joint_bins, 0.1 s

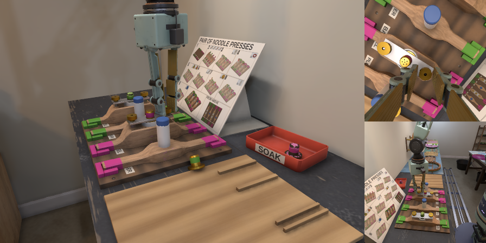R joints 3 36 124 0 21 -118, 650 -34 98, 0 0 -100, 91 41 0, 35. Torso joints 146. Camera 398 -697 329, 38 85 -37, 90 -42 -3

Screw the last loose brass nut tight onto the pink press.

128 128 128 128 128 98 51 128
